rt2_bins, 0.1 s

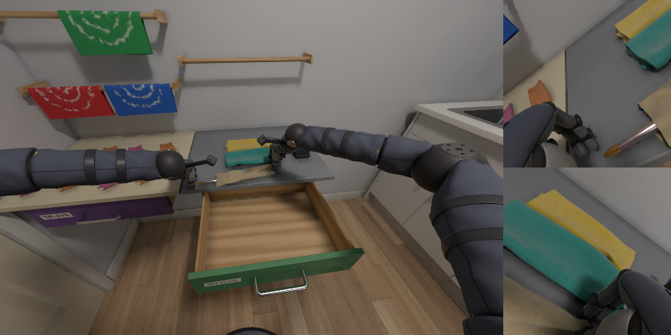R 686 -89 821, -1 8 -100, 99 15 0, 0, tips 15 39 125, 24 50 125, 6 47 125, -10 41 60, -21 40 54. L 588 219 819, 11 2 -99, -96 -26 -11, 18, tips 15 -30 124, 23 -63 125, 6 -64 126, -10 -40 66, -22 -39 60. Base. Head 0 39. Camera 136 0 1256, 78 0 -63, 0 -100 0

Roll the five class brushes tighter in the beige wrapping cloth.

0 128 128 128 128 128 128 255 128 128 128 128 128 128 128 128 128 128 128 128 128 128 128 128 129 128 128 128 128 205 128 128 128 128 128 128 128 128 128 128 128 128 128 128 128 128 128 128 128 128
